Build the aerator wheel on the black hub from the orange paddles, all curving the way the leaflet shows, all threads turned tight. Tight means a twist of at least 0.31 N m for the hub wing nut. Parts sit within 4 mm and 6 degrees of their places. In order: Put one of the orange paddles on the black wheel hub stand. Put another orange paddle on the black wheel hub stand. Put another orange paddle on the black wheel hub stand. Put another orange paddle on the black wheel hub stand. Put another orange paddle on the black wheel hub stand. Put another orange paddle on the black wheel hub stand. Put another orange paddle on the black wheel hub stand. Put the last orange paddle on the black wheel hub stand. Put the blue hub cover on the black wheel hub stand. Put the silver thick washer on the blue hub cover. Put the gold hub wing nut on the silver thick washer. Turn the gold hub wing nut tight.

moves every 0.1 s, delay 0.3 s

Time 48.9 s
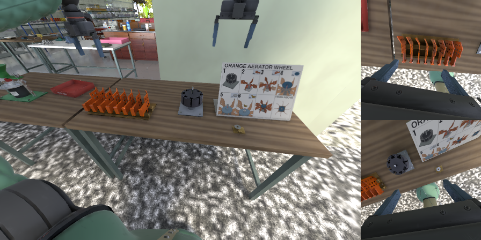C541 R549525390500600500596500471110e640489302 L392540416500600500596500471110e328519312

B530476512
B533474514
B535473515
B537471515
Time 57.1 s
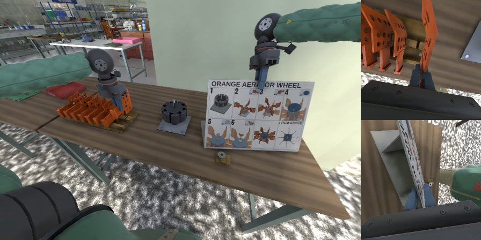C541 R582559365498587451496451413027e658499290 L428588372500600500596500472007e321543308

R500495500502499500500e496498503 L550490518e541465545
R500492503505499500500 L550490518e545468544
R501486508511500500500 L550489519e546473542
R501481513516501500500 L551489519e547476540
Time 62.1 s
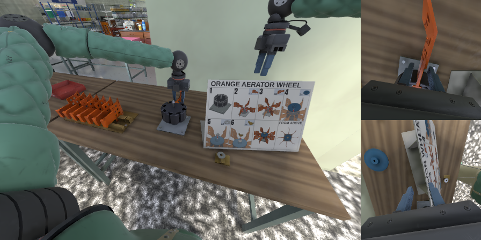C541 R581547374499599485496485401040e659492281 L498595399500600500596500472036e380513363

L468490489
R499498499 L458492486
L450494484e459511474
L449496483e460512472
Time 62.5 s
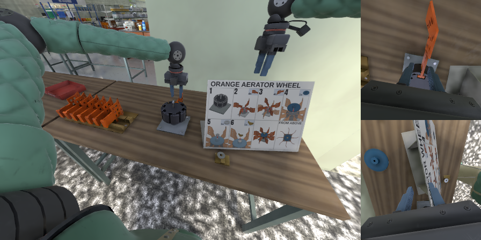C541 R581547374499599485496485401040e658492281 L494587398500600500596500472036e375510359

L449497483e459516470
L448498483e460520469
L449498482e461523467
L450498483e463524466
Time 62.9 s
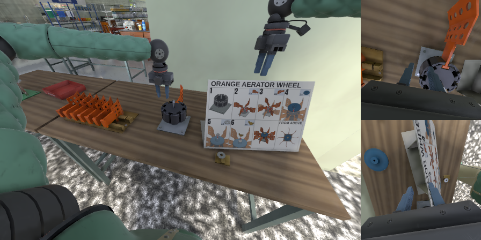C541 R581547374499599485496485401040e659492281 L475585392500600500596500472036e357514347

L449498483e463528463
L449498483e467527462
L450499483
L450498483
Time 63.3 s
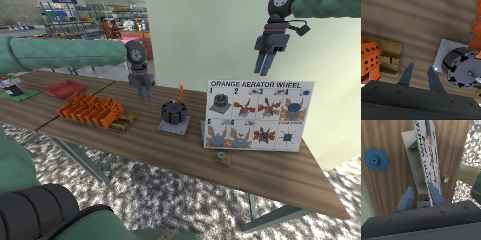C541 R582547374499599485496485401040e659492281 L453585386500600500596500472036e339524332

L449499482
L450501483
L455503485
L463505487
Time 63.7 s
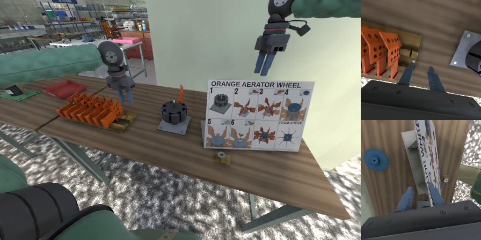C541 R582547374499599485496485401040e659492282 L431584379501600500596500472036e324539313

L474508491
L486510495
L495508497
L499506498
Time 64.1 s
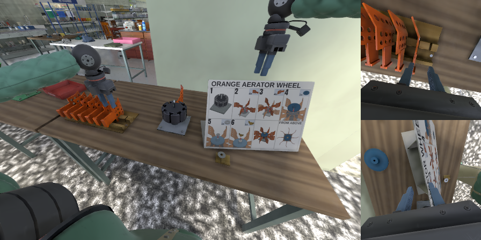C541 R582547375499599485496485401040e660492282 L414586374501600500596499472036e315554296

hold
hold
L501498499
hold
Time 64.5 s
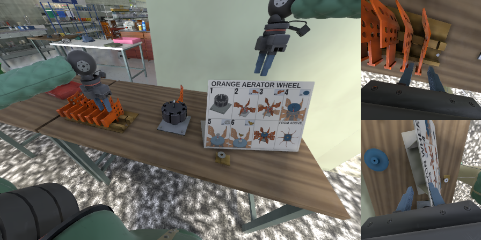C541 R582547375499599485496485401040e660492282 L408590372500600500596500472036e314557291

L501499499
L501502499
L501507499
L501515499
L500522499
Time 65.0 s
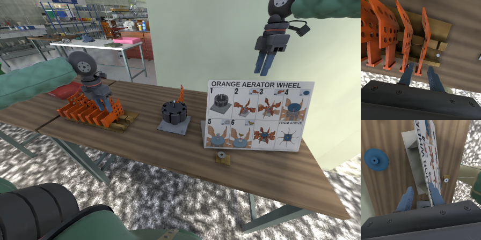C541 R582547375499599485496485401040e659492282 L408591372500600500596500472036e314557291

L500523499
L500518499
L501512499
L501508499501499500464
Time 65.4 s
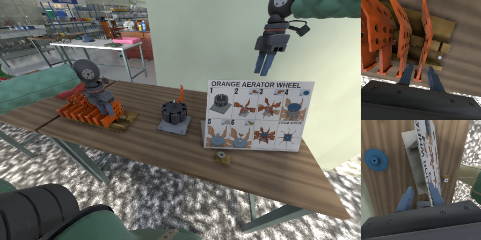C541 R582547375499599485496485401040e659492282 L408599372500600500596500472036e314558291

hold
L500500498500500500500
hold
L500497499
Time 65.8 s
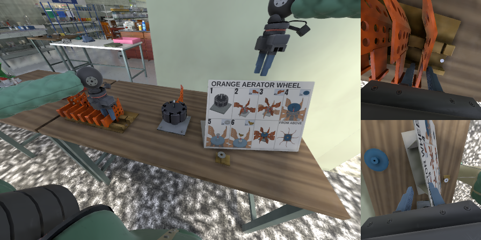C541 R582547375499599485496485401040e660492282 L408605372500600500596500473019e313559290

L501492499
L501485499
L501474499
L501467499
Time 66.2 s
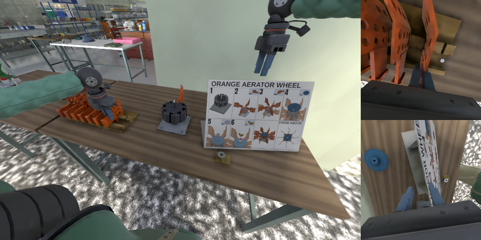C541 R582547375499599485496485401040e660492282 L408604372500600500596500473007e313559289

L504469499500498500500
L510476501500494500500
L522483504500485500500
L534486506500476500500
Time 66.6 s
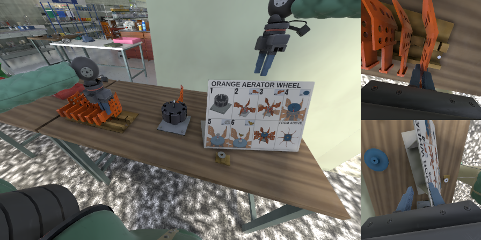C541 R582547375499599485496485401040e660492282 L408594372500600500596500473007e314558291

L545487508500468500500e519464543
L551488508500463500500e525456548
L553487509501461500500
L555488509501460500500
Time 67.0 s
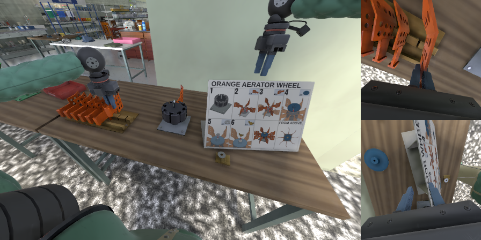C541 R582547375500599485496485401040e660492282 L419588375500600500600500499007e317551300

L554488509501461500500
L553487510500462500500e538460545
L549488509500464499500e539463539
L545489508501467499500e537468534
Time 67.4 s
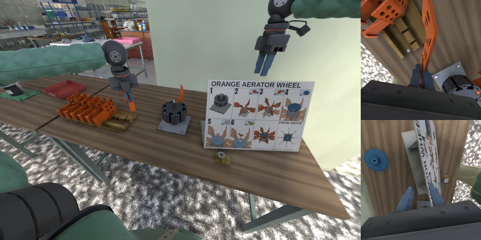C541 R582547374499599485496485401040e659492282 L441583379499600500585501553007e328533319

L538492505501472500500
L530494504501478500500
L521499503500484500500
L516503502500489500500
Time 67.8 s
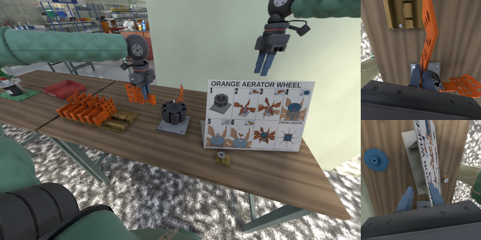C541 R582547374499599485496485401040e659492281 L459580382500600499553501585007e343518334

L509506500500494500500
L503506499
L501505499
L500504499
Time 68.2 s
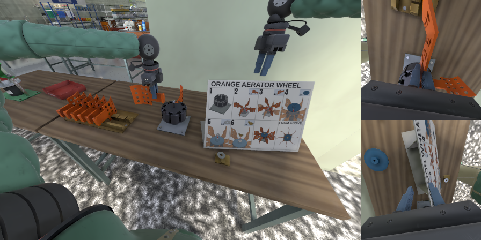C541 R581547374500599485496485401040e659492281 L469580384499600500529501596007e351513341

L500503499
hold
L501500499
L501500498
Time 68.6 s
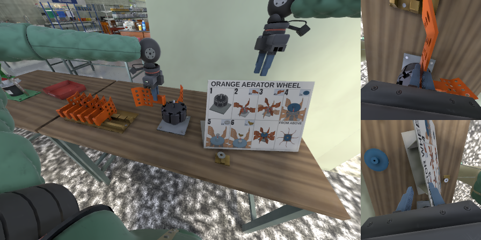C541 R582547374500599485496485401040e659492281 L469583384500600499528501596007e352514342

hold
hold
hold
L501500499501500499500
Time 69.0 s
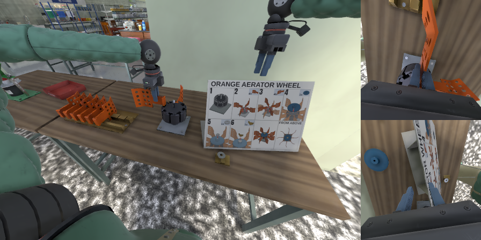C541 R582547374499599485496485401040e659492281 L470584384500600499528501596007e352514342

L501501499
L500503499
L500504498e505499504
L501506498
L501505499
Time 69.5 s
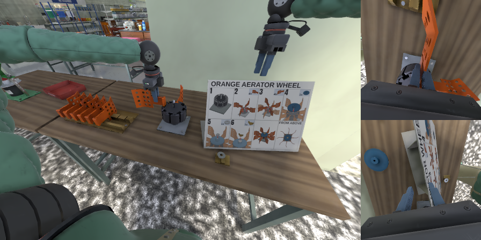C541 R582547374499599485496485401040e659492281 L470585384501600500528500596007e351515342

L500503499
L500500499
hold
hold
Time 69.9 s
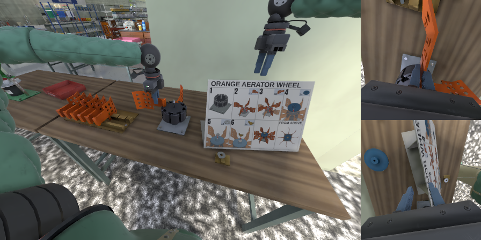C541 R582547374499599485496485401040e659492281 L470587384501600500528500596007e351515342

L500502499
L500508499
L500514499
L500516499
L500515499
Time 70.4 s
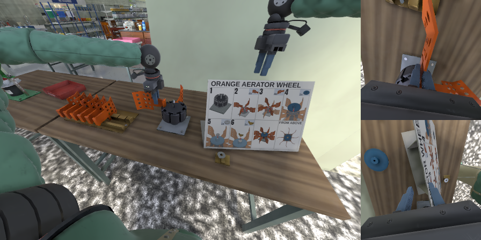C541 R582547374499599485496485401040e659492281 L470588384501600500528500596007e351515342

L500512499
L500508499
L500505499500500500529e506499505
L500502499
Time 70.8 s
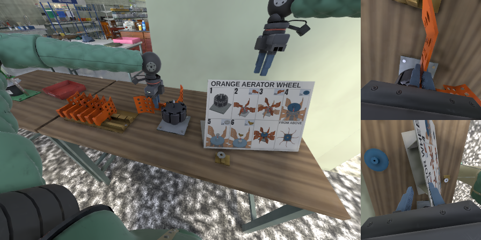C541 R582547374499599485496485401040e659492281 L470595384501600500528500596007e351518344

hold
hold
L501497499
L501491498
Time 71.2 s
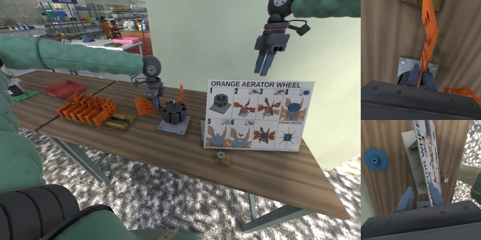C541 R582547374499599485496485401040e659492282 L470598384501600500528500596024e352518344

L500483498
L500473499
L498467500500502500500
L492468500500507500500
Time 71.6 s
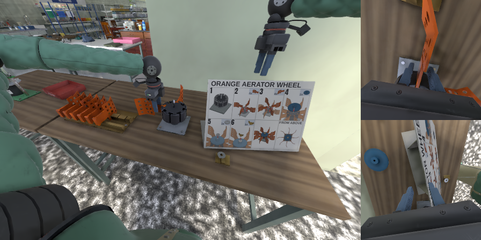C541 R582547374499599485496485401040e659492281 L470597384501600500528500596036e352518344

L482472500500513500500e490498489
L468476499500523500500
L456481498500530500500
L448488495501534500500
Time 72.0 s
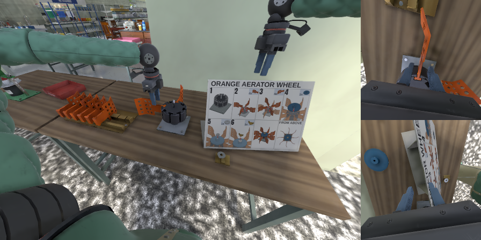C541 R582547374499599485496485401040e659492281 L468586384501600500532500595036e350516341

L446494493501533501500
R501499499 L445498491500533501500e470530465
L446501490499532501500e471531463
L445504489500533501500e473535461
